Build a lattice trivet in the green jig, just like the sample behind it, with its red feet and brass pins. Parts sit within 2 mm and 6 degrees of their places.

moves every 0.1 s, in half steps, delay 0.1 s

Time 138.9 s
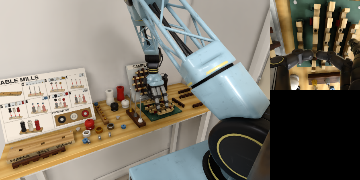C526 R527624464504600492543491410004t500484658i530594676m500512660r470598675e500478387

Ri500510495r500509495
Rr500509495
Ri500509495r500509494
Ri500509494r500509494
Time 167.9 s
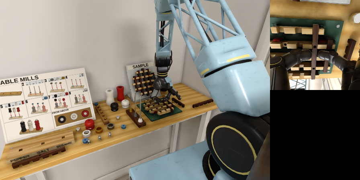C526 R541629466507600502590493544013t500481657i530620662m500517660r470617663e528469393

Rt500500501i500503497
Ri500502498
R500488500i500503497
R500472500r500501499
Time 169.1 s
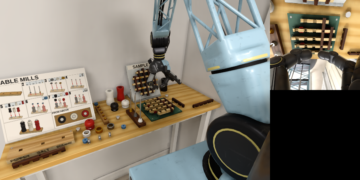C526 R532599456507600503590493544013t500481658i530622660m500517660r470625657e528452369

R422470420
R420480418
R419488419
R419494419
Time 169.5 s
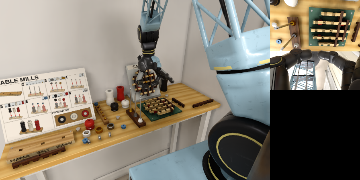C526 R514591438507600503590492544013t500481658i530622660m500517660r470625657e527444350

R419500419
R417500421
R414500423498498501500
R413500425498494501500
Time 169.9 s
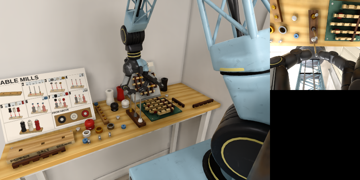C526 R497590421507600503590492544013t500481658i530622660m500517660r470625657e525442341

R414500429500484500500
R415500433500472500500
R418500436500466500500
R420500442500464500500
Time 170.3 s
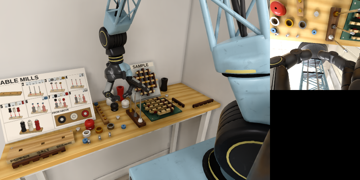C526 R479590406507600504582492556013t500481658i530622660m500517660r470625657e522441335

R421500446500464500500
R421500449500464500500
R421500449500464500500
R421500452502464499500
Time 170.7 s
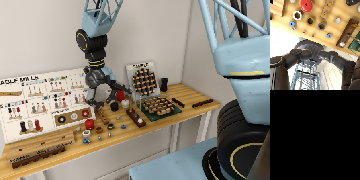C526 R462590395507600507564491576013t500481658i530622660m500517660r470625657e518442332

R420500453502464499500
R417500456500464500500
R415500457501464502500
R415500457501464502500
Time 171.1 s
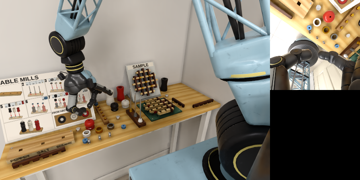C526 R445590385506599509542489590013t500481658i530622660m500517660r470625657e511444330

R415502460501464502500
R416504462501464502500
R416510462501462502500
R417516463501464502500
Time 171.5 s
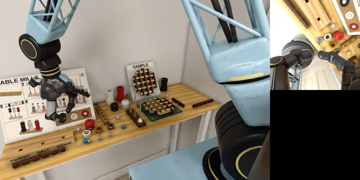C526 R428591378503599511519488597013t500481658i530622660m500517660r470625657e505447330

R420526463501464502500
R422534465501464502500
R429546467501464502500
R435558472503464503500
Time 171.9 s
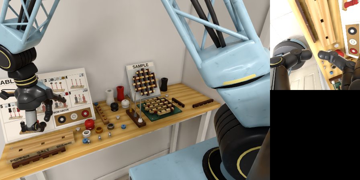C526 R411596370500599513492487599013t500481658i530622660m500517660r470625657e495453331

R445570476503464503500
R456578480503464503500
R470588487501470502500
R481594493500476503500
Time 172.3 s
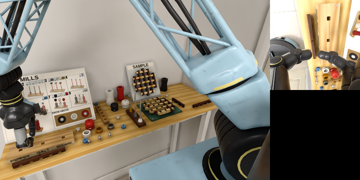C526 R398613364496599514464486592013t500481658i530622660m500517660r470625657e480464334

R490580495500486503500
R499556498500494503500
R501528502
R503510503
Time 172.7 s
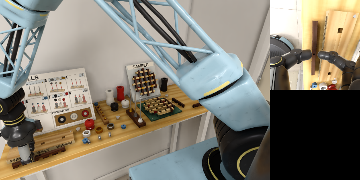C526 R396627362494599513455486588013t500481658i530622660m500517660r470625657e473471336

hold
hold
R503508503
R505518506
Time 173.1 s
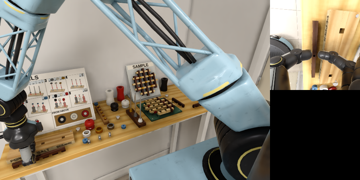C526 R396628363493599513455486588013t500481658i530622660m500517660r470625657e473471336

R505524503
R503520500
R502512499
hold
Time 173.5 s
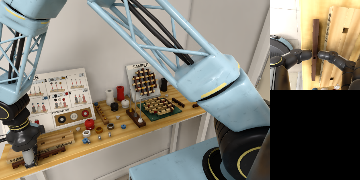C526 R397632363493599513455486588013t500481658i530622660m500517660r470625657e471473336

hold
hold
R500500500t500504500i500503497m500496500
Rt500505500m500495500
R500500500t500505500m500495500
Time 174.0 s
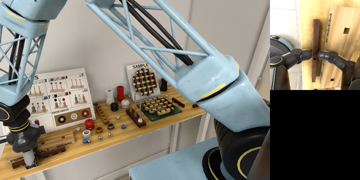C526 R397633363493599513455486588010t500482658i530622660m500515660r470625657e471473336

Rt500501500i500503497m500499500
Rt500502498i500502498m500495497r500498502
Ri500500499r500494505
Rt500503498i500499500m500494497r500493506
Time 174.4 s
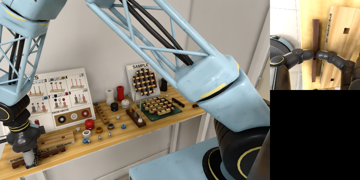C526 R397633363493599513455486588006t500484658i530620661m500514660r470624657e471473336

hold
Ri500502499r500495504
Rr500496503
R500492500
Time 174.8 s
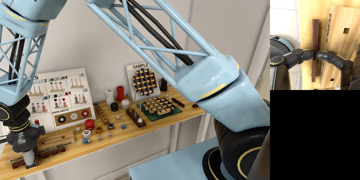C526 R397633363493599513455486588006t500484658i530617664m500513660r470617663e471473336

R500478500
R503452503501502502500i500499501r500499501
R508424506501504502500t500504498i500497502m500494498r500498501
R516404510500510500500m500494497r500497502
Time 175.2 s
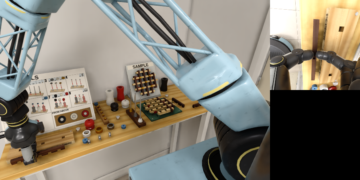C526 R397623364493599514457485589005t500484658i530618663m500512660r470615665e476468335

R526396517499514498500t500505497m500493496r500496502
R534396526499520498500t500506497i500495503m500492496r500496503
R546402534500524500500t500507496i500494504m500491495r500495503
R558412542502526499500i500493505m500490495r500495503
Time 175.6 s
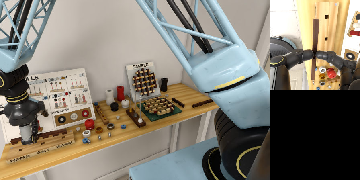C526 R404602369494599514469485594005t500484658i530612666m500512660r470610668e490456333

R569422549500528497500i500493505m500489494r500495503
R574432555499528498500t500508496i500493504r500496502
R581444559499528498500t500509495i500496502m500488493r500496502
R585454561499526498500i500496502m500487493r500496502
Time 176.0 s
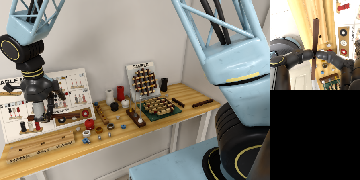C526 R417589378497599515486485598004t500485658i530605671m500512660r470605671e501449332

R586462563500526497500t500509494i500496502m500486492r500496502
R589468566502526499500t500510494i500495503m500485492r500496503
R592476566502528499500i500494503m500485491r500495503
R592480566499528498500
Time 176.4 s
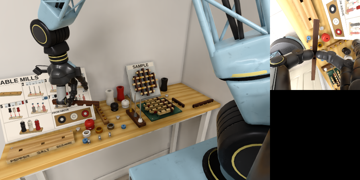C526 R436581392500599515505485599004t500485658i530601674m500512661r470601674e513444332

R590484567499528498500i500496502m500484491r500496502
R590490567502526499500
R593494567502526499500
R592496566502526499500
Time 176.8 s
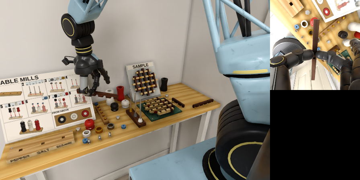C526 R458578408503599515528485595004t500485659i530596676m500512661r470596676e523441334

R593498567499528498500
R593500567499528498500i500499500r500498500
R593500567502526499500
R592504566502526499500
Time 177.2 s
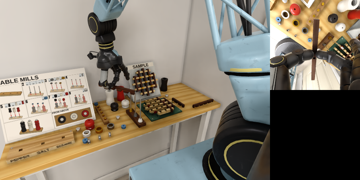C526 R477578422506599513546485588004t500485659i530595676m500512661r470594676e527440337

R592506566502526499500
R592512569502526499500
R592516566502528499500
R591522564500528500500
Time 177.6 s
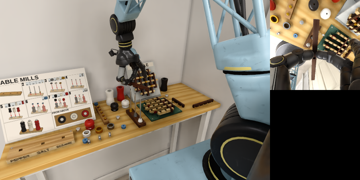C526 R497580436509599512562485577004t500485659i530595676m500512661r470594676e528442344

R591526564500526500500
R588536564502526499500
R585544561502526499500
R580554558502526499500
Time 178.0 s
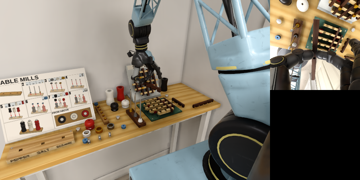C526 R515588449511599510576486563004t500485659i530595676m500512661r470594676e527446355

R574564555502526499500
R565578547502526499500
R554590538503522500500
R538596528503518500500
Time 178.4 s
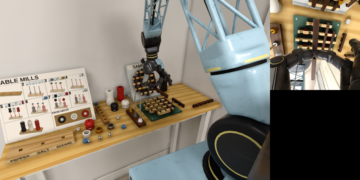C526 R529604460513599507586485548004t500485659i530595676m500512661r470594676e523455371

R524596519503512500500
R512584508502506499500
R504560502
R500534500
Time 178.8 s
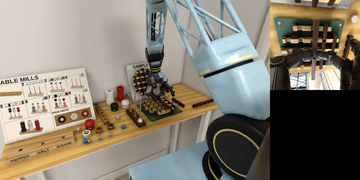C526 R533621462514599507589485543004t500485659i530595676m500512661r470594676e519464383

R499514498501500502500
hold
hold
hold
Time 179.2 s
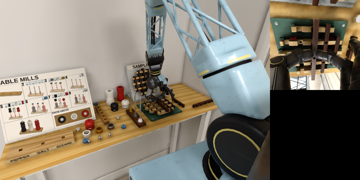C526 R533623462513599507589485543004t500485659i530595676m500512661r470594676e520465384

hold
Ri500507497r500505498
Ri500510495r500510495
hold
Ri500509495r500509495
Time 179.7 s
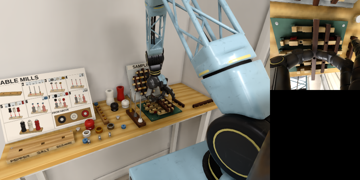C526 R533623462513599507589485543004t500485659i530603672m500512661r470602672e520465384

Ri500509494r500509494
Ri500509494r500509494
Ri500509494r500509494
Ri500509494r500509494
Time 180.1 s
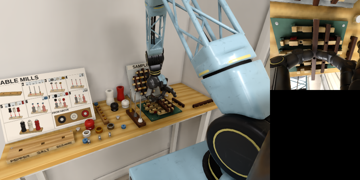C526 R533623462513599507589485543004t500485659i530613666m500512661r470612666e520465384

hold
hold
R500500500497500503500
R502502499494500505500
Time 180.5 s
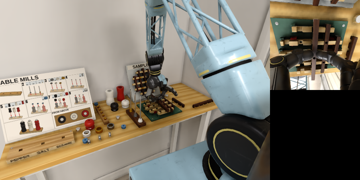C526 R533623462513599507589485543004t500485659i530619662m500512661r470618662e520465384

R503504500492498507500
R502508499
R500508500
R500510500
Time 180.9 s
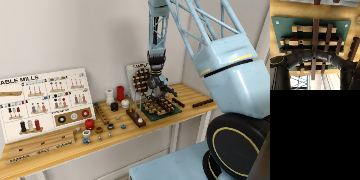C526 R533624462510599503589490544004t500485659i530619662m500512661r470618662e523466387

R500510500
R500510500
R500508500
R500510500
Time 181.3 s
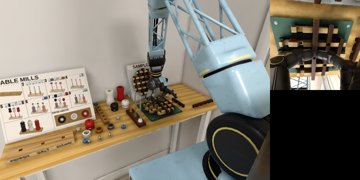C526 R533626462510599503589490544004t500485659i530619662m500512661r470618662e523467388

R500510500
R500510500
R500508500
hold
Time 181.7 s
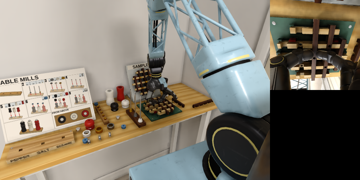C526 R533628462510599503589490544004t500485658i530619662m500512661r470618662e523468389

R500500500
hold
hold
hold
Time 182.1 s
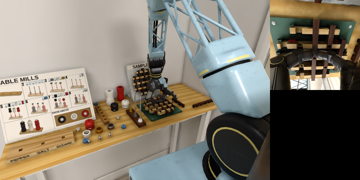C526 R533628462510599503589490544004t500485658i530619662m500512661r470618662e523468389

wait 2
Rt500507496i500505496m500488494r500503498
R499500498t500502499i500501499m500496498r500501499
Rt500499500i500499501m500501500r500499500
Rr500498501
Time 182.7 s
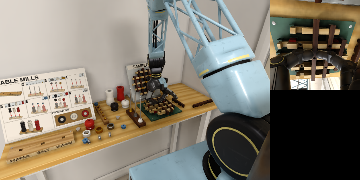C526 R533628462510599503589490544004t500485658i530621660m500512661r470619661e522468389

Rt500498500m500502500
Rt500498500
Rt500496500i500502498m500504500r500503498
Rt500498499i500503497m500503499r500505497
Ri500504496r500505496
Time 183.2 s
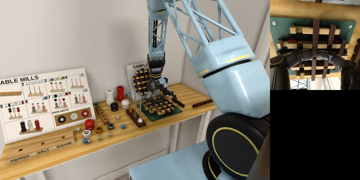C526 R533628462510599503589490544010t500482658i530620661m500515661r470619661e522468389

Ri500504497r500503498
Rr500502498
Rr500502499
hold
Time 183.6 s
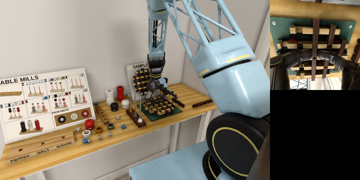C526 R533628462510599503589490544012t500482657i530624657m500517660r470624657e522468389

hold
R506486500
R517474501500498500500
R545476503500482500500
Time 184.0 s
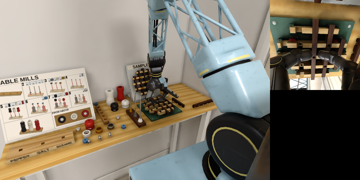C526 R534627462510599503589490544012t500481657i530624657m500517660r470625657e523467389

R573486505500466500500
R587494506500454500500
R585496506500446500500i500500499
R580498507500444500500
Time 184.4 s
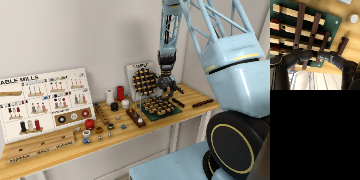C526 R548624463509599506574490566012t500482657i530624657m500517660r470625657e534464389

R579498505500446500500i500501499
R579500505500448500500
R576500505498448501500
R576500505498448501500
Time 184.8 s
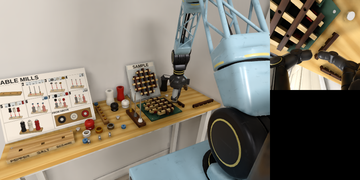C526 R565624465506599508542490590012t500481657i530625656m500517660r470625657e552462390

R576500505501448502500
R575500504501450502500
R576500505500450500500
R576500505498448501500
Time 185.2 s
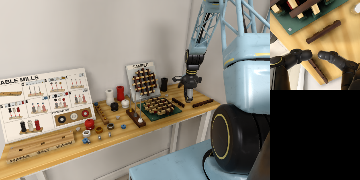C526 R583624466501600510500490600012t500481657i530625657m500517660r470625657e575463390

R578500507498446501500
R582504506500448500500
R583508507500454500500
R562518504500470500500
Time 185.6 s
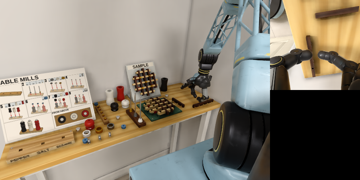C526 R599625467497600508463491592012t500481657i530625657m500517660r470625657e594466388

R535522504500488500500
R510518499
R503506500500500500500
hold
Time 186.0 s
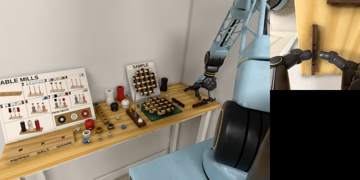C526 R604628468496600508457491590012t500481657i530625657m500517660r470625657e599469389

hold
hold
hold
R500508500
R498518501
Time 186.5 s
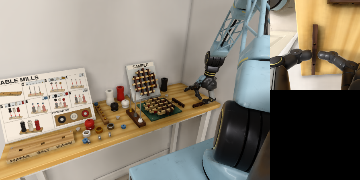C526 R604628468496600508457491590012t500481657i530625657m500517660r470625657e599469389

R498522501
R500520500
R502512499
hold
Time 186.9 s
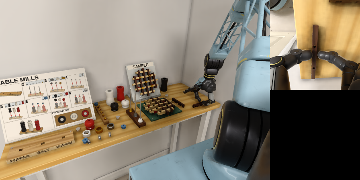C526 R604632468496600508457491590012t500481657i530625657m500517660r470625657e599472392

hold
hold
Rt500503501m500496500
Rt500505501m500495500
Rm500495500
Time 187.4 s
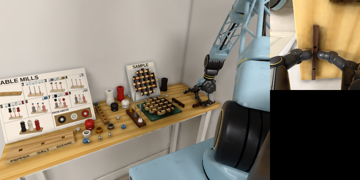C526 R604633468496600508457491590008t500483658i530625657m500514660r470625657e599472392

Rt500504500m500498500
Rt500502498i500498502m500494497r500499501
Ri500494505r500497503
Rt500503497i500493506m500493496r500496504
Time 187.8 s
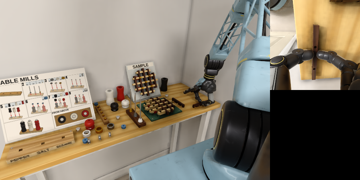C526 R604632468496600508457491590005t500484658i530623658m500513660r470624658e599472392

Rt500503498i500494505m500494497
Ri500495504r500497503
Rt500504498i500495504
R497492500i500495503m500493497r500498501
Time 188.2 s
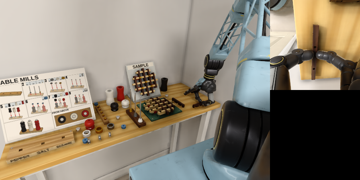C526 R604632468496600508457491590005t500484658i530617663m500513660r470619662e599472392

R497478500t500505498i500496503m500492497r500498502
R482460497500510500500t500505497i500496503m500492496r500496503
R455448494500524500500t500506497i500495503m500491495r500494504
R430452492500538500500
